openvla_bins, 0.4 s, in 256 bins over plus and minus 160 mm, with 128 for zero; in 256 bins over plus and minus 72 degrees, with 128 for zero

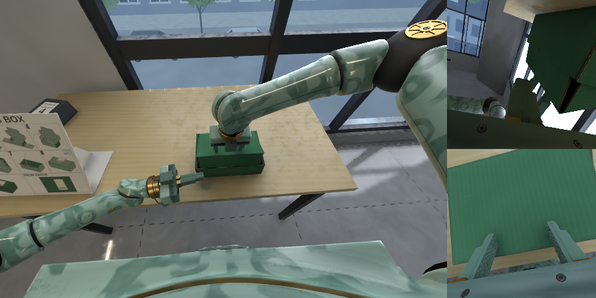R 16 -3 537, -2 38 93, 100 -6 4, 70. L -75 89 510, 97 -19 15, -25 -75 62, 0. Base. Camera 1365, 0 -57 -82

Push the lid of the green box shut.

128 148 147 129 128 128 163 125 130 125 128 128 128 1 128 128 128
